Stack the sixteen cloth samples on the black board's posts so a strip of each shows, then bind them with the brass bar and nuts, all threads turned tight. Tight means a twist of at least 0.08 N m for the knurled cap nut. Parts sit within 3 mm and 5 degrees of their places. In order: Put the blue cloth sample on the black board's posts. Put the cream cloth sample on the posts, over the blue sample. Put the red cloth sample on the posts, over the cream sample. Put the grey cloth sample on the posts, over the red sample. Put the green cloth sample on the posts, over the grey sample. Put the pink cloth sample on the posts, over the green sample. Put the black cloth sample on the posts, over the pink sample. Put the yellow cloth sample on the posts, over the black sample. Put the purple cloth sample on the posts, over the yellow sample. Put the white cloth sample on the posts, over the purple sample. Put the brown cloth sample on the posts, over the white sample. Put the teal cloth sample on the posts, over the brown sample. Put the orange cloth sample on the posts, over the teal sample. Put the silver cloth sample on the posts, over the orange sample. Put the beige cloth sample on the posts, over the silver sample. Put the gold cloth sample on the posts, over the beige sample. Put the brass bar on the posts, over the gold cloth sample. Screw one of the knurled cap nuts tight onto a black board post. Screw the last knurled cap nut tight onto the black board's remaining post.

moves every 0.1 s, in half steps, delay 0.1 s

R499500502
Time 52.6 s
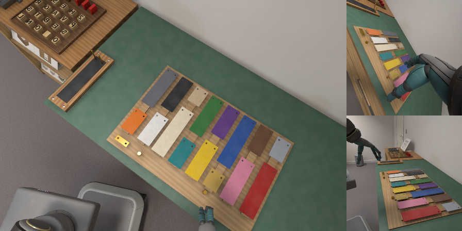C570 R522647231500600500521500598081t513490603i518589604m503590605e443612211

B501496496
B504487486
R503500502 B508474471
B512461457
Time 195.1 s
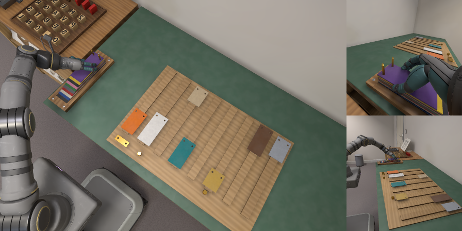C570 R420699382537576553588489453050t513509604i518567606m504574606e400642297

R503498499
R504498498
hold
hold
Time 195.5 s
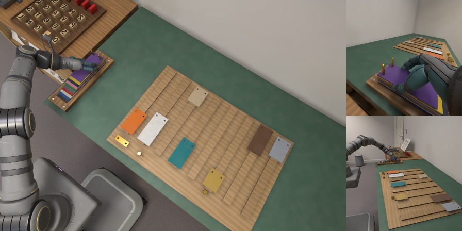C570 R420699382537577553588489453050t513509604i518567606m504574606e401642297

hold
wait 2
Rt501506500m499494500
Rt500503500m500498500
Rt500499500m500501500
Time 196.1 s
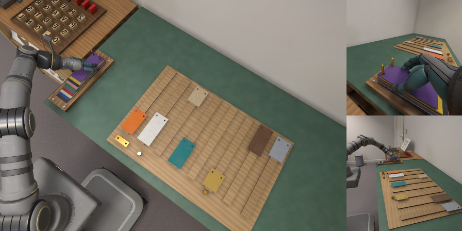C570 R421699382537577553588489453050t513508605i518567606m503574606e401642297

Ri500501500
Rt500498500i500503500m500502500
Rt500498500i500504500m500502500
Rt500495500i500506500m500504500
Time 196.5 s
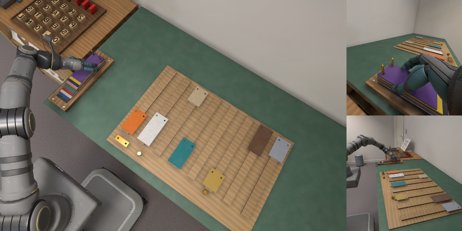C570 R421699382537577553588489453054t513507604i518569606m503576606e401642297

Rt500494500i500509500m500505500
Rm500502500
Rm500499500
hold
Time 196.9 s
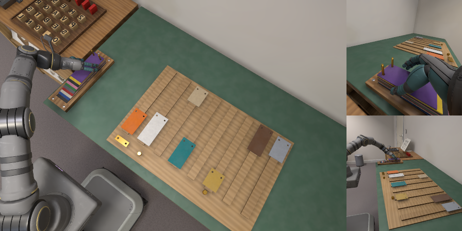C570 R421699382537577553588489453066t513501605i518578606m503580606e401642297

R504482498
R506462494
R527450475503500499500
R555452449
R581468426504500498500
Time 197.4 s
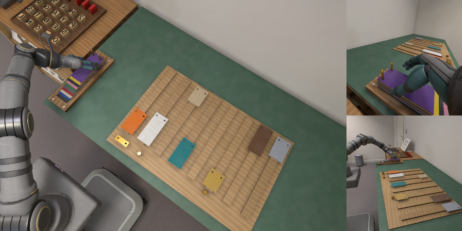C570 R422694381537576553588489453066t513500605i518578606m503579606e402638295

R593486412
R595500408503500499500
R598508408503500499500
R598510408
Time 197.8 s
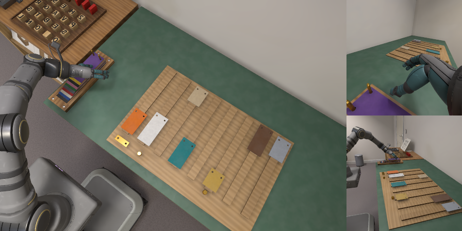C570 R438691365538574555588490454066t513500605i518578606m503579606e411620281

R598512408503500499500
R598512408503502499500
R598512408504500498500
R596512409
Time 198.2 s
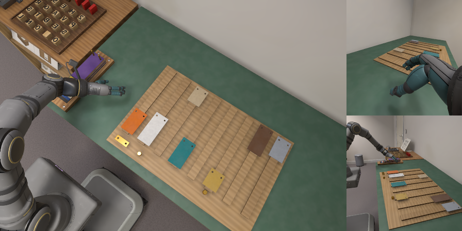C570 R455693349538573557588490454066t513500605i518578606m503579606e415612271

R596512409502500497500
R596512409
R598512408504500498500
R596514409
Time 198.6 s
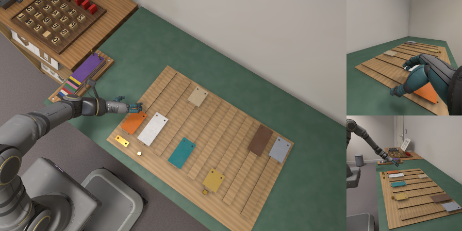C570 R470695335539571558588489454066t513500605i518578606m503579606e416609265

R595518411503500499500
R579526426503500499500
R557534446503500499500
R531530470
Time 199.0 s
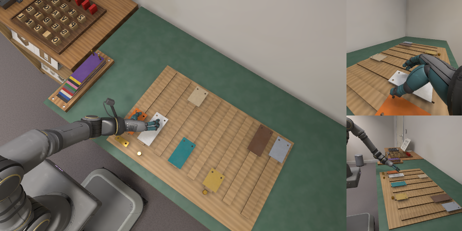C570 R486698320539570560588490454066t513500605i518578606m503579606e420608260

hold
hold
hold
R502510501
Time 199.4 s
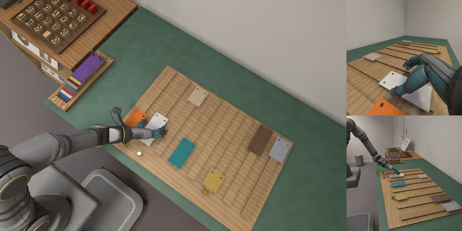C570 R490701316540569560588490454066t513500605i518578606m503579606e422609262

R501522503501498498500
R501528503
R501526503
R502520501500500500500
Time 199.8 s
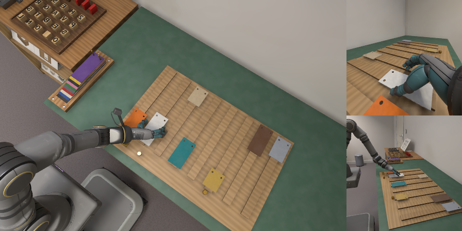C570 R490704316540569561588489454066t513500605i518578606m503579606e424611264

R502514501
hold
R500504500
hold
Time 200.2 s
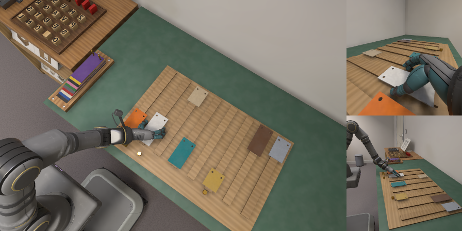C570 R490707316540569561588489454066t513500605i518578606m503579606e425612266

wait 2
Rt500505500i500496500m500495500
Rt500511500i500491500m500489500
Rt500512500i500490500m500489500
Rt500511500i500490500m500488500
